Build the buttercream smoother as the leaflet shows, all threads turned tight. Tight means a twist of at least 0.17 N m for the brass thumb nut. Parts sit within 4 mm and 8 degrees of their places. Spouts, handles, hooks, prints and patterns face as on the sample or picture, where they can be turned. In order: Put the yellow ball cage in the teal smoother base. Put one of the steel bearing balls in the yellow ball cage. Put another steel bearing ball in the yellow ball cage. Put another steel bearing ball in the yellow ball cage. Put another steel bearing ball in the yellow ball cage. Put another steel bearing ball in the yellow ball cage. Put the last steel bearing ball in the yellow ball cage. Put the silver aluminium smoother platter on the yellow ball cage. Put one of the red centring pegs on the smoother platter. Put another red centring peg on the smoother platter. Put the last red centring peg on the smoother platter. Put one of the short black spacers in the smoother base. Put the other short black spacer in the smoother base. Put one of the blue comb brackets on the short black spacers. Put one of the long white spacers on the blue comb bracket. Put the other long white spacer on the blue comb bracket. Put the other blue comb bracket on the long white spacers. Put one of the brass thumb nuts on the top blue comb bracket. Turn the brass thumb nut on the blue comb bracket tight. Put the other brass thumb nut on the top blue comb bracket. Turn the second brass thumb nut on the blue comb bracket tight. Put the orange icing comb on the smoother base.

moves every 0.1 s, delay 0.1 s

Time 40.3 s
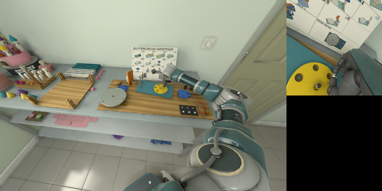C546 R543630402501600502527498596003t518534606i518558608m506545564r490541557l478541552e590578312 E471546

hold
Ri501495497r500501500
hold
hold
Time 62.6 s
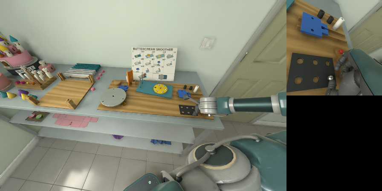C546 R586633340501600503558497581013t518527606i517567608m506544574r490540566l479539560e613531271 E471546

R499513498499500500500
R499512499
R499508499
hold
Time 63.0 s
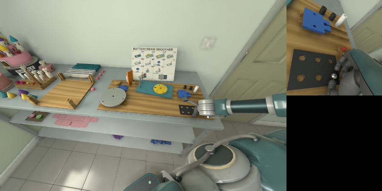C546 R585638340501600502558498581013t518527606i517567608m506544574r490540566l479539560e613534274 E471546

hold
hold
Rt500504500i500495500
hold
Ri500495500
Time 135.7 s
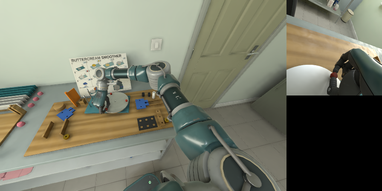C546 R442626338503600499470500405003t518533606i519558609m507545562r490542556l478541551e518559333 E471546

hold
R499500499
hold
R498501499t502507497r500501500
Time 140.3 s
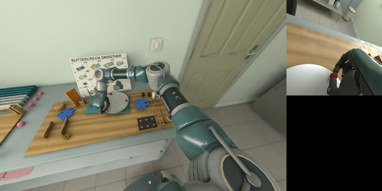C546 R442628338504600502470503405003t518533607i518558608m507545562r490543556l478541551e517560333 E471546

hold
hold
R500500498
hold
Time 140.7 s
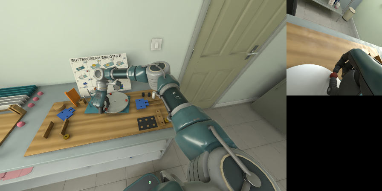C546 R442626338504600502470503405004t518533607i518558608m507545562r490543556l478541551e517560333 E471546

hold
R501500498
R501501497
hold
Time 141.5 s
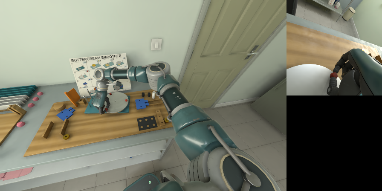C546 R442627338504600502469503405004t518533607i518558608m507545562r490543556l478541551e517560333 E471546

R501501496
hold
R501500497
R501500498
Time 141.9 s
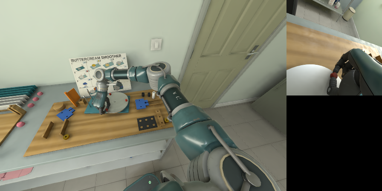C546 R442628337504600502469503405004t518533607i518557608m507545562r490543556l478541551e518560333 E471546

R500501499
R499501500
R498501500
R498500499
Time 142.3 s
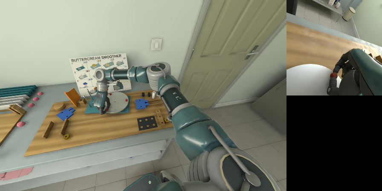C546 R443628338504600501470503405004t518533607i518558608m507545562r490543556l478541551e518560333 E471546

R498501498
R499501497
hold
hold
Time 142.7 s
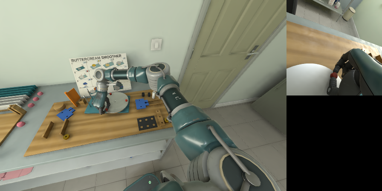C546 R442628338504600502469503405004t518533607i518558608m507545562r490543556l478541551e517561333 E471546

R500501497
Ri502492496
hold
hold
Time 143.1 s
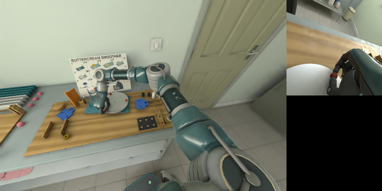C546 R442628338504600502469503405004t518533607i519558608m507545562r490543556l478541551e517561333 E471546

hold
hold
hold
R500502497501499499500
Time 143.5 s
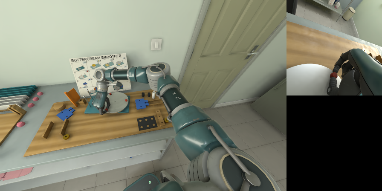C546 R442628338504600502469503405004t518533607i519557608m507545562r490543556l478541551e517561333 E471546

R500503497
hold
hold
hold
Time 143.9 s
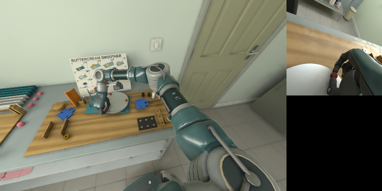C546 R442628338505600502470504405004t518533607i519558608m507545562r490543556l478541551e517560333 E471546

R497502498
R495502499
hold
hold
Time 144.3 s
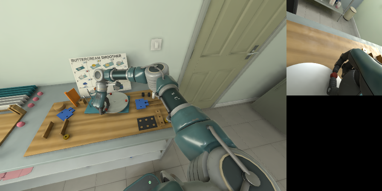C546 R441628338505600502470504405004t518533607i519557608m507545562r490543556l478541551e516561333 E471546

hold
hold
hold
hold
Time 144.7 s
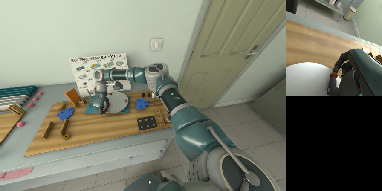C546 R441628338505600502470504405004t518533607i519557608m507545562r490543556l478541551e515561333 E471546

Rt501508496
hold
hold
hold
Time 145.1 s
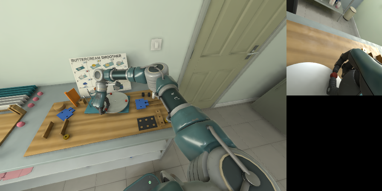C546 R441628338505600502470504405004t518533607i519557608m507545562r490543556l478541551e516561333 E471546

hold
R500500498
hold
hold
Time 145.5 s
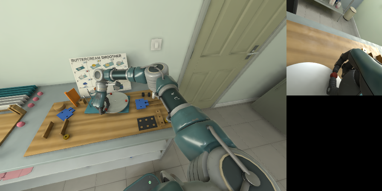C546 R441628338505600502470504405004t518533607i519558608m507545562r490543556l478541551e516561333 E471546

hold
hold
R500499498
hold
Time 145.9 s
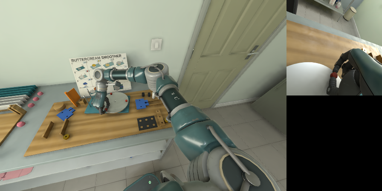C546 R441628338505600502470504405004t518533607i519558608m507545562r490543556l478541551e516561333 E471546

hold
hold
hold
hold
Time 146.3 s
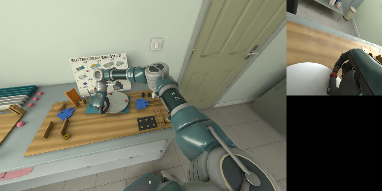C546 R441628338505600502470504405004t518533607i519558608m507545562r490543556l478541551e516561333 E471546

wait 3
Rt500504498i500495498
R499502498t500501500i500499500
R499503497t500499500i500501500
R499503497t500498500i500502500
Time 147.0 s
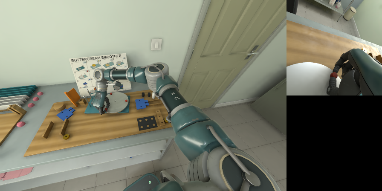C546 R441628338505600502470504405004t518533607i519558608m507545562r490543556l478541551e516561333 E471546

Rt500497500i500503500
Rt500497500i500504500
Rt499492500i499511501m500499504r500499502l500499502
Rt498489501i498514500m500499506r500500504l500499503
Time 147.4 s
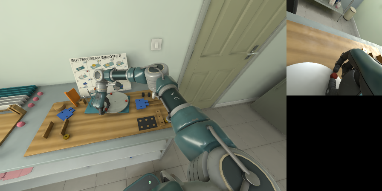C546 R441629338505600502470504405011t518528606i519563608m507545563r490543557l478541552e516561333 E471546

Rt498490501i498510500m500500506r500499503l501497504
Rt498493500i498502500m500500506r500498506l501499505
Rm500500505
Ri500498500m500499504r500499505l500501503
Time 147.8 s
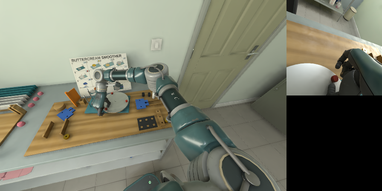C546 R441629338505600502470504405024t516519606i517572608m507544571r490541562l479539557e516561333 E471546

Rt500499500r500500502l500500502
R500500499t501500500m500500502r500500502
R500497500500501500500t502501500r500500501
R501490500500502500500
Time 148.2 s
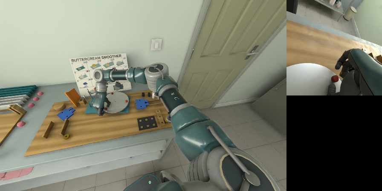C546 R441629338505600502470504405023t516519606i517570608m507543574r490540566l478539559e516561333 E471546

R507484503499507499500t501502500
R516482510498517497500t500504500
R525486517496526496500e533491506
R530492521495530495500
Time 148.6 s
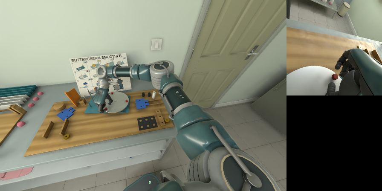C546 R446623341508600500456503410020t517522606i517570608m507544575r490540566l478539559e521559334 E471546

R531497521495532495500
R531499521495532495500
R531499521494532496500e540498500
R532499521494532497500e539498498
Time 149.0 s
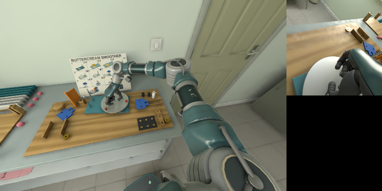C546 R458622349512599488422502438019t517523606i517570608m507544575r490540566l478539559e537557335 E471546

R532499522494532497500
R533501522493532498500
R533500522493532499500
R533500521493532500500
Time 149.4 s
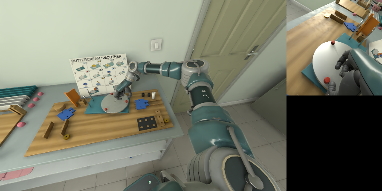C546 R471623358507596474403501478019t517523606i517570608m507544575r490540566l478539559e553557333 E471546

R534499521493532500500
R534500520493532501500
R534500521493532502500
R534500520493532503500
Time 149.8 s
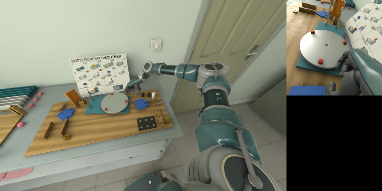C546 R484623366492593465402500522019t517523606i517570608m507544575r490540566l478539559e568558328 E471546

R533502520494532503500
R532506518494530503500
R526510514495525503500
R517513509497516502500
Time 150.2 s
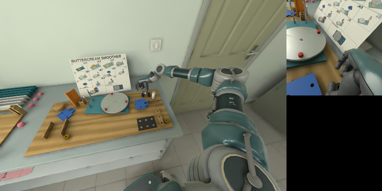C546 R496624375473589464421500561019t517523606i517570608m507544575r490540566l478539559e581558321 E471546

R507512504499508501500
hold
hold
hold
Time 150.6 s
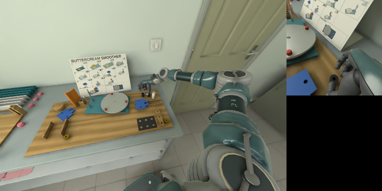C546 R499628377467588465428501569019t517523606i517570608m507544575r490540566l478539559e584560319 E471546

R500499498
R500500498
R500505499
R499510499
R499514499
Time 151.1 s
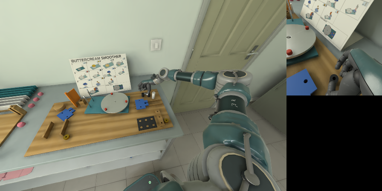C546 R499629377467588466428500569019t517523606i517570608m507544575r490540566l478539559e584560319 E471546

R500515498
R500510498
hold
hold
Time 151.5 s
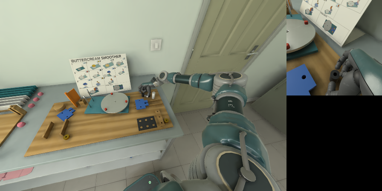C546 R499635377468588465428501569019t517523606i517570608m507544575r490540566l478539559e583563320 E471546

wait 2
Rt500501500i500498500
Rt500503500i500495500
Rt500504500
Ri501495500
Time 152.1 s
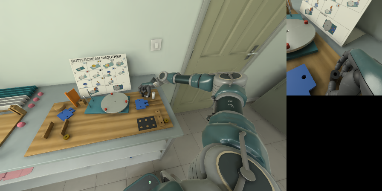C546 R499635377468588466428500569015t517525606i517567608m507544575r490540566l478539559e583563320 E471546

Rt501503500i501495500
Ri501495500
Rt500503500i500495500
Rt500500499i500499499
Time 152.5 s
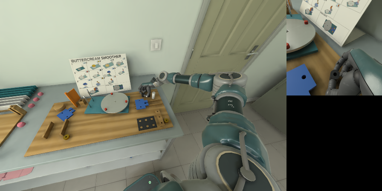C546 R499635377468588466428500569010t518528606i518562608m507544575r490540566l478539559e583563320 E471546

Rt500503498i501497497m500500498r500500498l501500499
Rt500506497i501494496m500500497r500500497l501500497
Rt500506498m500500497r500500497
R498493498t500507498i501491497m500500497r500500497l501500497
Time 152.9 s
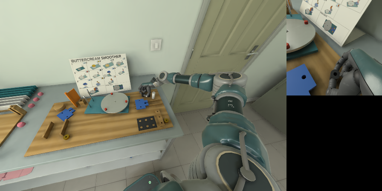C546 R499635377468588466428500569008t518530606i518562608m507544572r490540563l479539557e583563320 E471546

R496485498m500500497r500500497
R483476496500499500500t500506497m500500497r500500497l501501498
R469472493500498500500m500500497r500500497l500500498
R453472490500496500500e478487515
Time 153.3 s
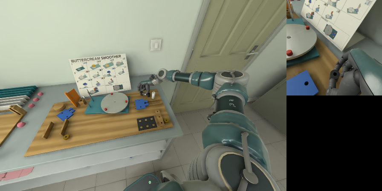C546 R495628376468588465427500569008t518530607i518562608m507544568r490540560l479540554e583561320 E471546

R446475489500495500500i502491495m500500497r500501497l500500498e470488518
R443477489500495500500e466488518
R443478489500495500500m500500497l500501499e464491517
R443478489500495500500e461491516
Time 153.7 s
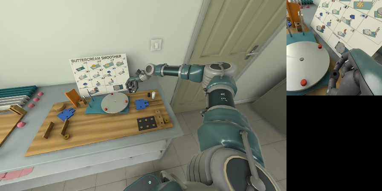C546 R474619373470588463423501564008t518530607i518562608m507544565r490541557l479540552e573556326 E471546

R442479488500495500500m500501498r500501499l500501499e457490515
R442478488500495500500
R442478488501495500500
R443478489501495500500r499501499l500501499
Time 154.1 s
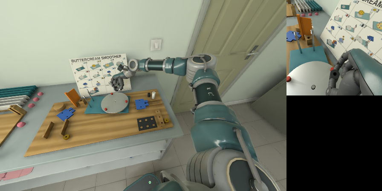C546 R451610369473588461419501558008t518530607i518562608m507545563r490542556l478541551e556551332 E471546

R443479488500495500500e451494505
R443479488500495500500e447495503
R442479488500495501500e446495499
R444482489501496501500
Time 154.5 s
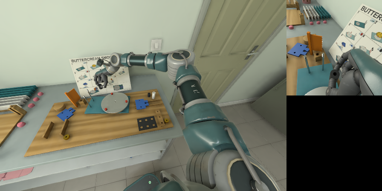C546 R429602364476588459415501552008t518530607i518562608m507545563r490542556l478542550e537548335 E471546

R449488490501496500500
R463498492
R480508495500498500500
R494508498
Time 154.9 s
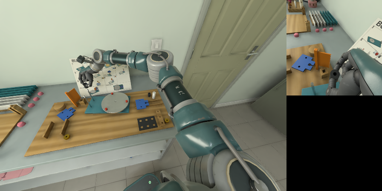C546 R411599361479588458412501548008t518530607i518562608m507545563r490542556l478542550e518548333 E471546

R499503499
hold
R499500497
hold
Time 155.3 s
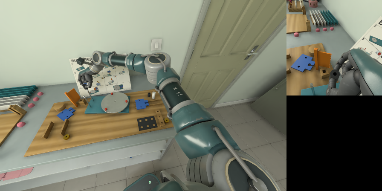C546 R410600361478588458412501547008t518530607i518562608m507545563r490542556l478542550e515550332 E471546

hold
hold
R500501499501500501500
R500503499
R500505499501500502500
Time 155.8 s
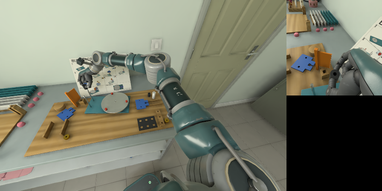C546 R410600361478588459412500547008t518530607i518562608m507545563r490542556l478542550e515550332 E471546

R500505499
R501505498501500501500t498506496r500501500
R500505498
R500507498
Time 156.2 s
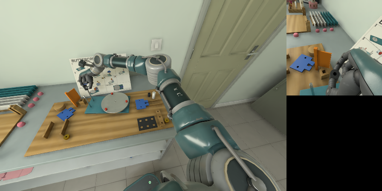C546 R410602361476588459412498547008t518530607i518562608m507545563r490542556l478542550e516552333 E471546

R500500499
R500499499
hold
hold
